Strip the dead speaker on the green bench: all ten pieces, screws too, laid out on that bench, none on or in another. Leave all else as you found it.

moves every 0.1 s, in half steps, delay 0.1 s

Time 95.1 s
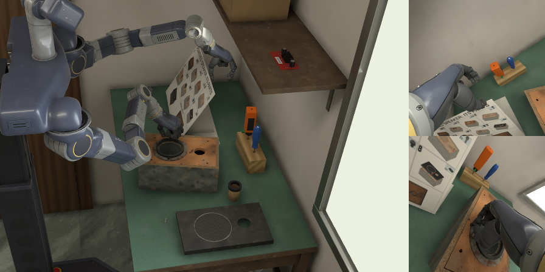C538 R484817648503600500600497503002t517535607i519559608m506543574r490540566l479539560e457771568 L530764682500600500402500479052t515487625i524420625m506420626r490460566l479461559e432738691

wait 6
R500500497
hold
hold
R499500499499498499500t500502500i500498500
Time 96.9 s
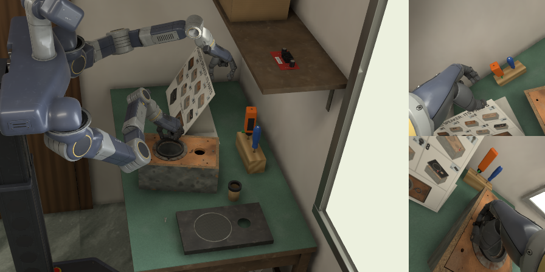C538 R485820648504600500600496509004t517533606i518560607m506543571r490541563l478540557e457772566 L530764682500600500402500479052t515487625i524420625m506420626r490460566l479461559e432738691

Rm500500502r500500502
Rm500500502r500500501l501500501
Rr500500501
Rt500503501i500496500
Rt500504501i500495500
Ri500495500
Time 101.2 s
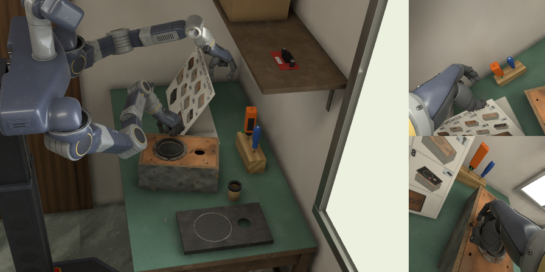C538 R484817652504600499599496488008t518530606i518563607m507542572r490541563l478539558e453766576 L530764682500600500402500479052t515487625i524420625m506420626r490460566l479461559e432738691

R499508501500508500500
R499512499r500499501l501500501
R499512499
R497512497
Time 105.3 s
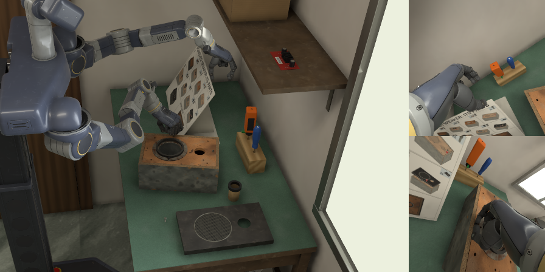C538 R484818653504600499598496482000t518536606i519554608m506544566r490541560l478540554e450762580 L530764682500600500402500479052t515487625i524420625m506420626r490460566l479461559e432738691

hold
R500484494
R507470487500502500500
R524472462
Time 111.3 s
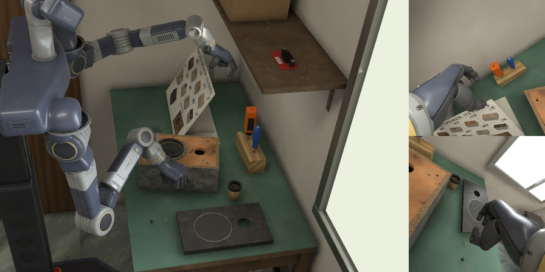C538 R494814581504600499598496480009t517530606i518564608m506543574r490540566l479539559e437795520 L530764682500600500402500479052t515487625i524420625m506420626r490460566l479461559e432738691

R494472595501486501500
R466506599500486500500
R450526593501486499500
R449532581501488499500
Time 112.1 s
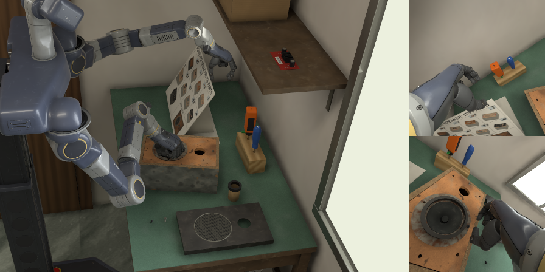C538 R485814615504600500600496497009t517530606i518564608m506543574r490540566l479539559e455787541 L530764682500600500402500479052t515487625i524420625m506420626r490460566l479461559e432738691

hold
hold
hold
R497502497
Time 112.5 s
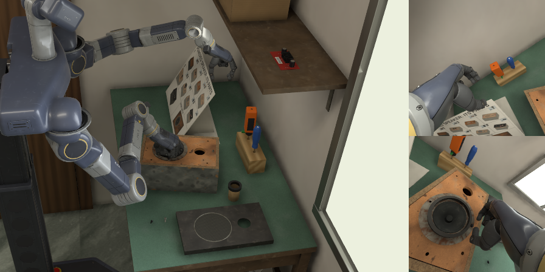C538 R484815617503600500600497498009t517530606i518564608m506543574r490540566l479539559e456786541 L530764682500600500402500479052t515487625i524420625m506420626r490460566l479461559e432738691

R499506499
R499512499500500497500
R497516497
R497518497
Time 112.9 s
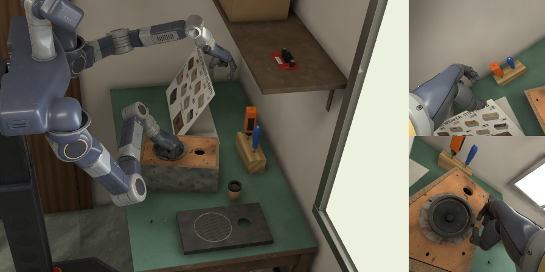C538 R484816617504600500600496498009t517530606i518564608m506543574r490540566l479539559e455786541 L530764682500600500402500479052t515487625i524420625m506420626r490460566l479461559e432738691

R500518497
R499514499
R499508499
hold
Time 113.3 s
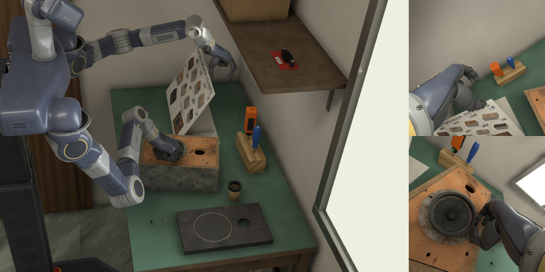C538 R484820617504600500600496498009t517530606i518564608m506543574r490540566l479539559e454787540 L530764682500600500402500479052t515487625i524420625m506420626r490460566l479461559e432738691

R498502496
Ri499500500
hold
Rt500504501i500496500
Ri500495500
R500500497
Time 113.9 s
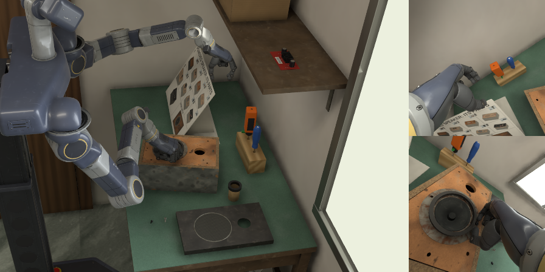C538 R484820617504600500600496498008t517530606i518563608m506543574r490540566l479539559e454787540 L530764682500600500402500479052t515487625i524420625m506420626r490460566l479461559e432738691

Rt500503500i500495500
Ri500495500
Rt500502500i500495500
Ri500499500
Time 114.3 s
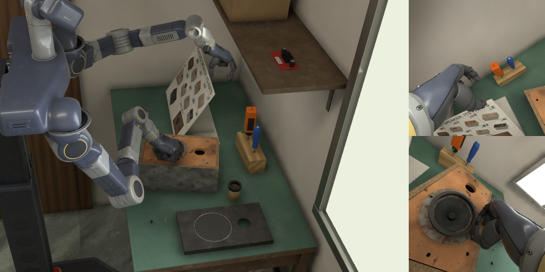C538 R484820617504600500600496498000t517535606i518557608m506543574r490540566l479539559e454787540 L530764682500600500402500479052t515487625i524420625m506420626r490460566l479461559e432738691

R497500497t500500499i500499499m500500499r500500499
Ri501498499m500500497r500500497l500500498
Rt501502499i501497499
R497500497m500500497r500500497l500500497
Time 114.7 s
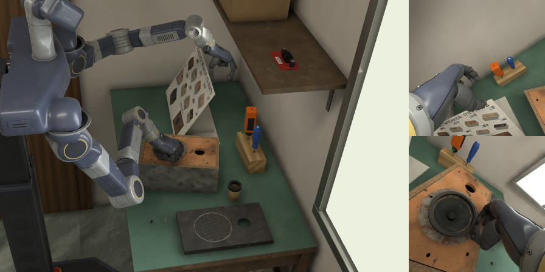C538 R484820617504600500600496498000t517535606i519556608m506543573r490540565l479539559e454787540 L530764682500600500402500479052t515487625i524420625m506420626r490460566l479461559e432738691

Rm500500497r500500497
R497500497500498500500i500497499m500500497l500501498
R497500497500496500500m500500497r500501498l500501498
R497500497500494500500
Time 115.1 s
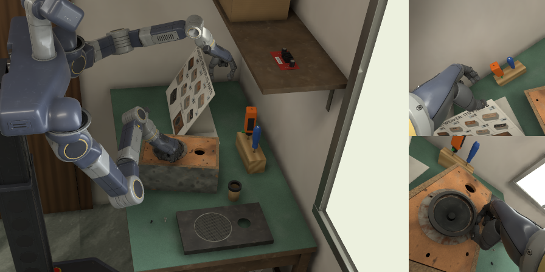C538 R484820617504600500600496498000t518535606i519556608m506543569r490540562l479540556e454787540 L530764682500600500402500479052t515487625i524420625m506420626r490460566l479461559e432738691

R499500499500494500500r500501499
R499500499500494500500
R497500497500494500500
R497500497500494500500
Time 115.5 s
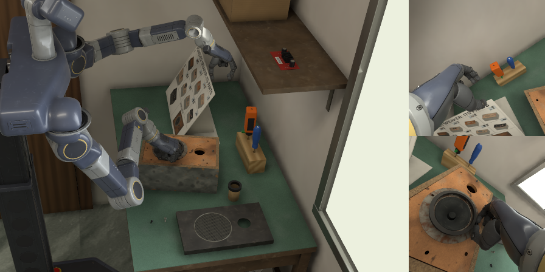C538 R484820617504600500600496503000t518535606i519555608m506543567r490541560l478540554e454788539 L530764682500600500402500479052t515487625i524420625m506420626r490460566l479461559e432738691

hold
R499498499500496500500
R497496497
R497492497
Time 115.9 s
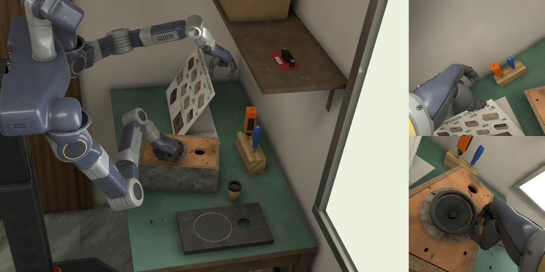C538 R484820617504600500600496506000t518535606i519555608m506543567r490541560l478540554e454788538 L530764682500600500402500479052t515487625i524420625m506420626r490460566l479461559e432738691

R499490499
R497488500
R499488499
R500490497
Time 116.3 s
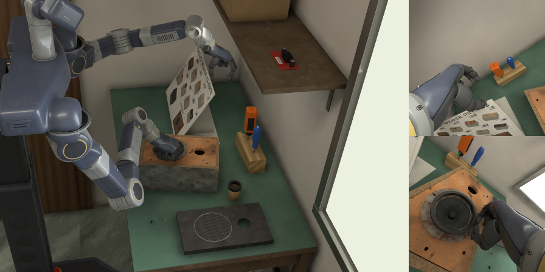C538 R484819617504600500600496507000t518535606i519555608m506543567r490541560l478540554e454788538 L530764682500600500402500479052t515487625i524420625m506420626r490460566l479461559e432738691

hold
Rm500500501
hold
hold
R497484494
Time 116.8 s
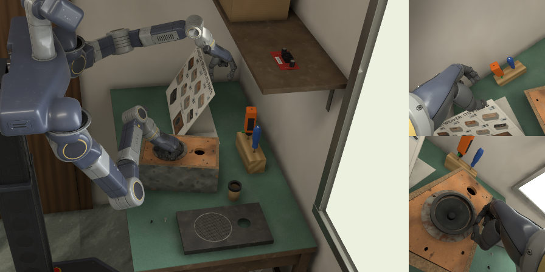C538 R484818617504600500600496506000t518535606i519555608m506543568r490541560l478540554e454787539 L530764682500600500402500479052t515487625i524420625m506420626r490460566l479461559e432738691

R497472486501496499500
R496468463501488499500
R495470438500480500500e481518441
R492466414499474501500
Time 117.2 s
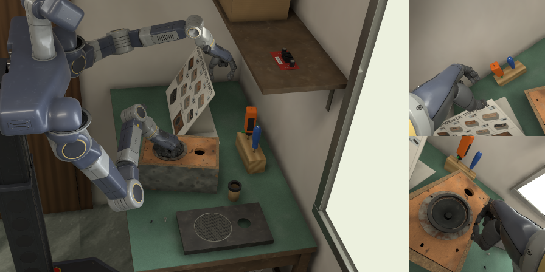C538 R484813613504600500599496511000t518535606i519555608m506543568r490541560l478540554e453789535 L530764682500600500402500479052t515487625i524420625m506420626r490460566l479461559e432738691

R493466401499468501500
R509488405500462500500e375538438
R530518421500460500500e355530472
R548552457500466500500e404512495
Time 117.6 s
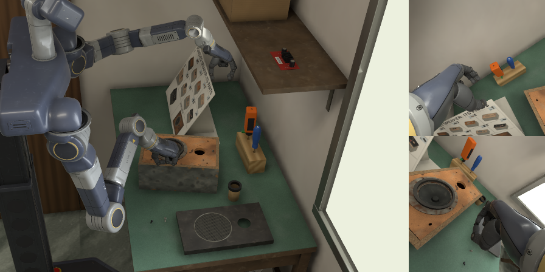C538 R484807594503600502594496534000t518535606i519555608m506543568r490541560l478540554e436796519 L530764681500600500402500479052t515487625i524420625m506420626r490460566l479461559e432738691

R561578493500474497500e472502498
R564592510499478499500e515498492
R564592513499478499500m500501499
R563590515501480499500
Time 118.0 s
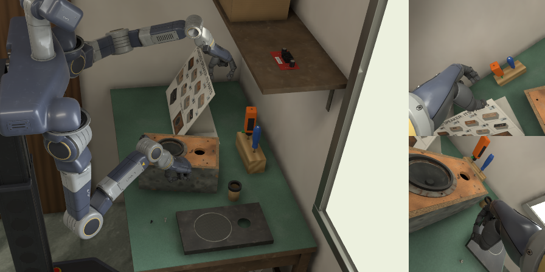C538 R496822591503600502585497553000t518535606i519555608m506543568r490541560l478540554e425797518 L530764682500600500402500479052t515487625i524420625m506420626r490460566l479461559e432738691

R557588515501480499500
R547576511501484499500
R536562509501488499500
R520552505
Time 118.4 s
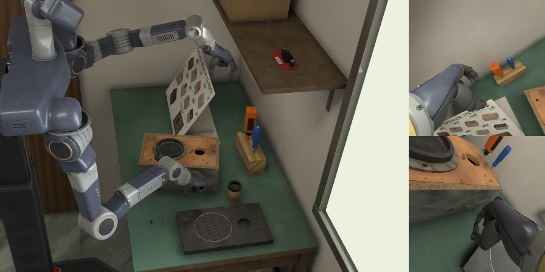C538 R509841594503600503576496565000t518535606i519555608m506544567r490541560l478540554e437795516 L530764682500600500402500479052t515487625i524420625m506420626r490460566l479461559e432738691

R507544501500498500500
R500532500
R499518499
R499508499
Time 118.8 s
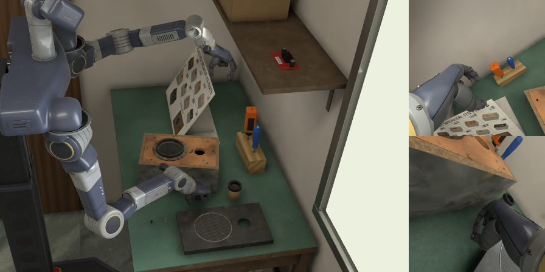C538 R511851595502600503574497567000t518535606i519555608m506544567r490541560l478540554e440794516 L530764682500600500402500479052t515487625i524420625m506420626r490460566l479461559e431738691

hold
hold
hold
Rt500501500i500499499
Rt501500500i500499500
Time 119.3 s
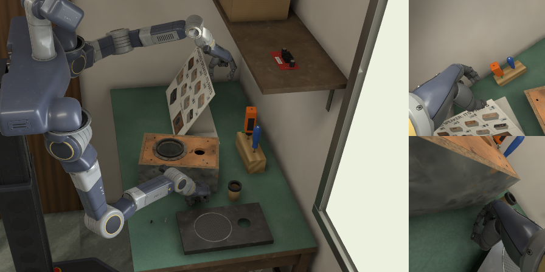C538 R511852595502600503574496567000t518535606i519555608m506544567r490541560l478540554e440794516 L530764682500600500402500479052t515487625i524420625m506420626r490460566l479461559e432738691

Rt500498500i500502500
Rt500497500i500503500
Rt500496500i500504500
Rt500495501i499507500m500500502r500500501l500500501
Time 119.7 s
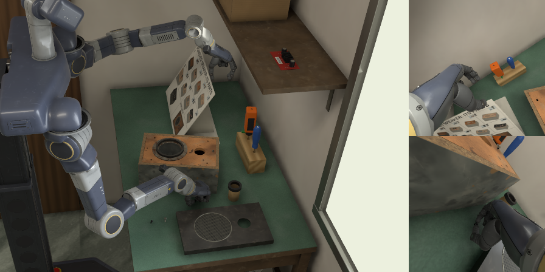C538 R511852595502600503574496567002t518533606i519557608m506544567r490541560l478540554e440794516 L530764682500600500402500479052t515487625i524420625m506420626r490460566l479461559e432738691

Rt500498500m500499504r500500502l500499502
Rm500499505r500500503l500499504
Rm500500505l501499503
Rr500500502l500500502
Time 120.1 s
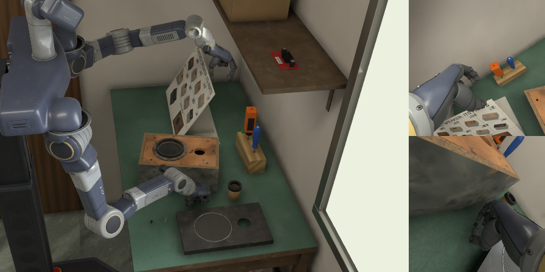C538 R512852595502600503574496567009t518530606i518564608m506543571r490541562l478539557e440794516 L530764682500600500402500479052t515487625i524420625m506420626r490460566l479461559e432738691

Rr500500502l500500502
Rm500500501l500500501
Rr500499501
Rr500499501
hold
R499488499
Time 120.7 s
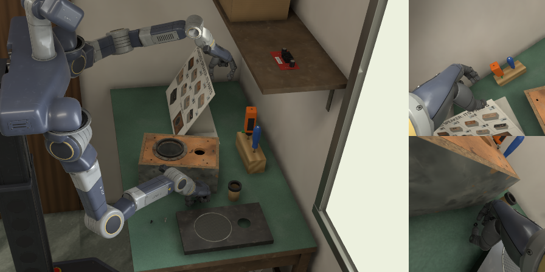C538 R512852595502600503574496567009t518530606i518564608m506544574r490540565l478539559e440794516 L530764682500600500402500479052t515487625i524420625m506420626r490460566l479461559e432738691

R500468497
R510450495
R528440493e536488490
R548430490e558478488
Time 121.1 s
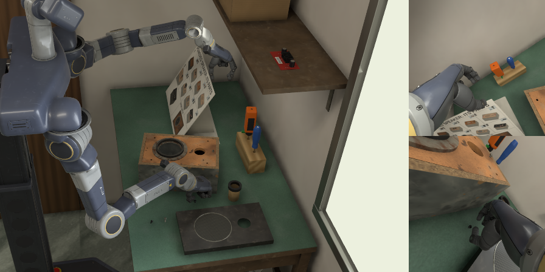C538 R513844595503600503574496567009t518530606i518564608m506544574r490540566l478539559e441794516 L530764682500600500402500479052t515487625i524420625m506420626r490460566l479461559e432738691

R562420486500498500500
R570414489
R573414494
R571422514
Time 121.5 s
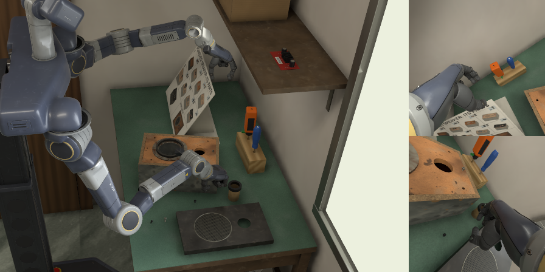C538 R528827593503600503574496567009t518530606i518564608m506544574r490540566l478539559e454788514 L530764682500600500402500479052t515487625i524420625m506420626r490460566l479461559e432738691

R570438543
R559458571500498500500
R543478595
R511494603501498499500
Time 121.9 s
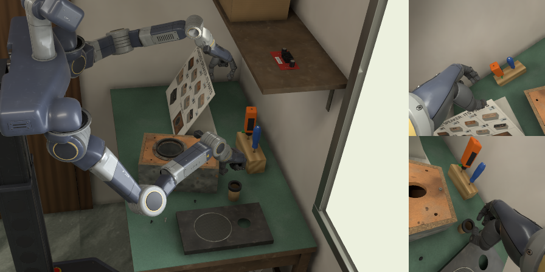C538 R542816604502600502573497568009t518530606i518564608m506544574r490540566l478539559e472776522 L530764682500600500402500479052t515487625i524420625m506420626r490460566l479461559e431738691

R474500601e517472567
R445500586
R430498566
R434498545
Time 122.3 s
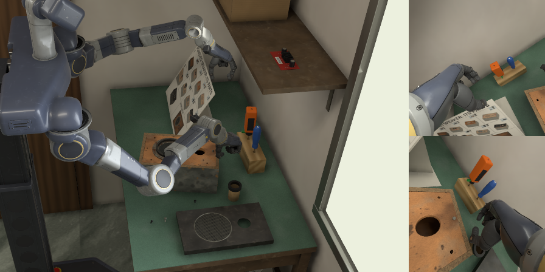C538 R535816625502600503573497569009t518530606i518564608m506544574r490540566l478539559e476770536 L530764682500600500402500479052t515487625i524420625m506420626r490460566l479461559e431738691

R450500530
R471502517500498500500
R489500506
hold
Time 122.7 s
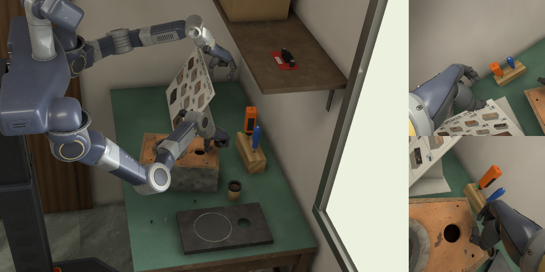C538 R527816631503600503572496569009t518530606i518564608m506544574r490540566l478539559e474772540 L530764682500600500402500479052t515487625i524420625m506420626r490460566l479461559e431738691

hold
hold
R497502497
R497506497
R497512497
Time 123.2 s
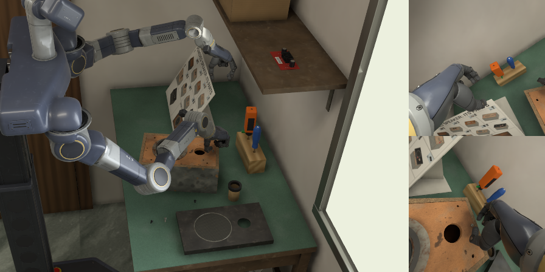C538 R527816631502600503572496569009t518530606i518564608m506544574r490540566l478539559e474772540 L530764682500600500402500479052t515487625i524420625m506420626r490460566l479461559e431738691

R499516499
R499518499
R497516497
R497512497
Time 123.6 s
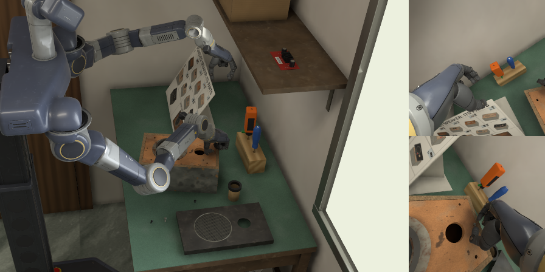C538 R527819632502600503572496569009t518530606i518564608m506544574r490540566l478539559e473772540 L530764682500600500402500479052t515487625i524420625m506420626r490460566l479461559e431738691

R499508499
hold
R497500497500502500500
hold
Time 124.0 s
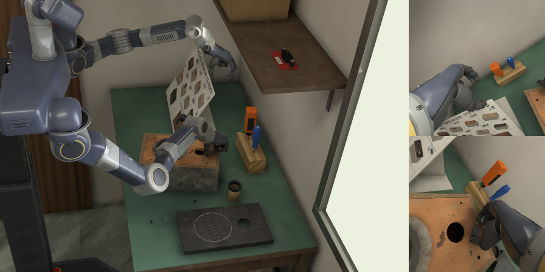C538 R527821632503600503572496569009t518530606i518564608m506544574r490540566l478539559e473773540 L530764682500600500402500479052t515487625i524420625m506420626r490460566l479461559e431738691

Rt499500501
Rt499504501i500496500
Ri501495500
Rt500504500i500495500
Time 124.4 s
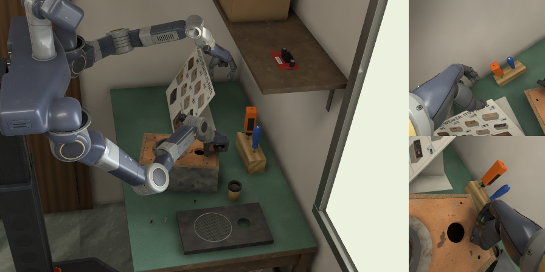C538 R526821632502600503573496569006t517532606i518562608m506544574r490540566l478539559e472773541 L530764682500600500402500479052t515487625i524420625m506420626r490460566l479461559e431738691

Ri501495500
R500500497t500502500i500495500
R500500497i500495500
Rt500502500i500501500
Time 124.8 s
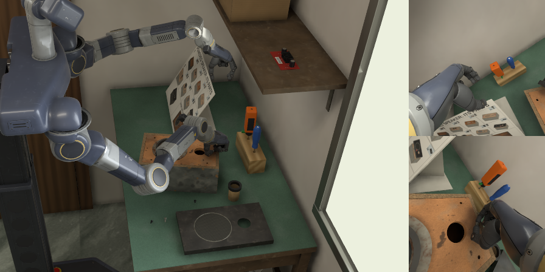C538 R527821632502600503573496569000t517535606i518557608m506544574r490540566l478539559e472773541 L530764682500600500402500479052t515487625i524420625m506420626r490460566l479461559e431738691

Rt500500499i500499499m500500499
Rt501501498i501498498m500500497r500500497l501500498
Rt501501499i501496499
Rm500500497r500500497l501500497
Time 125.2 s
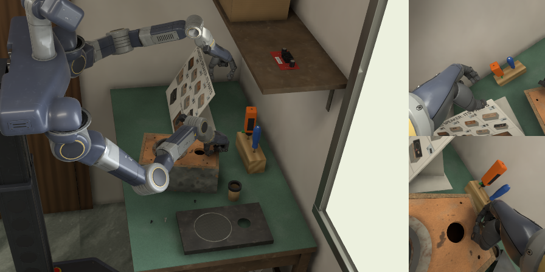C538 R527821632502600503573496569000t518535605i519556607m506544572r490540564l479539558e473773541 L530764682500600500402500479052t515487625i524420625m506420626r490460566l479461559e431738691

R497500497t500501500m500500497r500500497
R497500497500498500500m500500497l500500498
R497500497500496500500m500500497r499501498l500501498
R497500497499494499500
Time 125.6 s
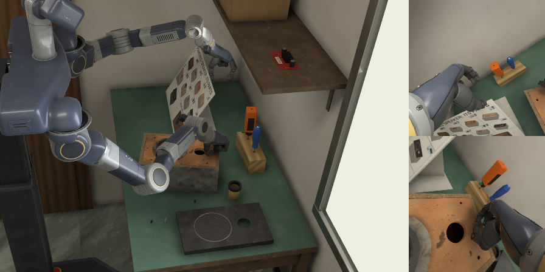C538 R527821632502600503572496569000t518535606i519555608m506544569r491540561l479539555e473773541 L530764682500600500402500479052t515487625i524420625m506420626r490460566l479461559e431738691

R497500497500494500500
R497500497500494500500
R497500497500494500500
R497500497500494500500
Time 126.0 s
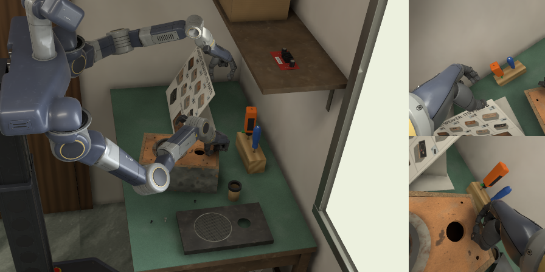C538 R527821632503600502569497573000t518535606i519555608m506544567r490541560l479540555e473773540 L530764682500600500402500479052t515487625i524420625m506420626r490460566l479461559e431738691

R497500497500496500500
R498498496500496500500
R498496496
R498492496
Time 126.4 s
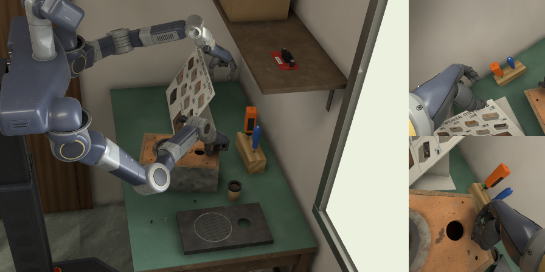C538 R527821632502600502566497575000t518535606i519556608m506544567r490541560l479540555e473772540 L530764682500600500402500479052t515487625i524420625m506420626r490460566l479461559e431738691

R497490497
R497488497501500499500
R497488497
R498490496t500502500i500497499
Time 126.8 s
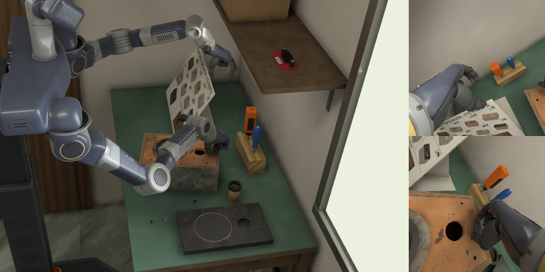C538 R527820632503600503566496575000t518536606i519555608m506544567r490541560l479540555e473772540 L530764682500600500402500479052t515487625i524420625m506420626r490460566l479461559e431738691

R498492496
hold
Rt500501499i500498499
Rt500504501i500498501m500500507r500499506l500499505
R499496499500502500500t500495501i499509501m500500504r500500503l500499503
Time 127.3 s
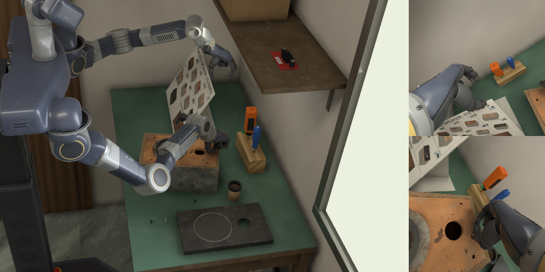C538 R527819631503600503566496575000t518538605i519552607m507544567r490541560l479540555e474772540 L530764682500600500402500479052t515487625i524420625m506420626r490460566l479461559e431738691

R499484499500512500500t500491502i499512500r500500502
R499478499500516500500m500500502r500500502l500500502
R499484499500510500500t500495500i499505500r500500502
Rm500500503r500500502
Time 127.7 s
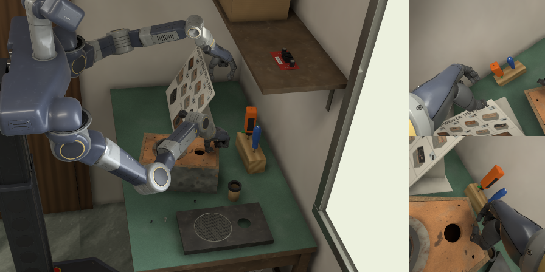C538 R527816632503600502571497570007t518531607i518563607m507543572r490540564l478539558e474772540 L530764682500600500402500479052t515487625i524420625m506420626r490460566l479461559e431738691

Rt500500499
Rl501500500
hold
R498502496
R497508497
